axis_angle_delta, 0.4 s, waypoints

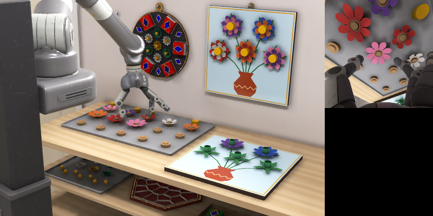R 607 234 865, -1 -8 -100, 88 -48 3, 85, tips 0 -55 176, 30 125 157, 0 53 178, -30 125 157. Base. Camera -680 -1134 1527, 69 65 -32, 69 -72 1

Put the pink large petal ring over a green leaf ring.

position: 0.0 0.1 -0.7; rotation: 0.65 0.45 0.61 0.7; gripper: 8.6; thumb: 0.0 0.0 0.0; index: 0.0 0.1 0.0; middle: 0.0 0.0 0.0; ring: 0.0 0.0 0.0
base: 0.0 0.0 0.0
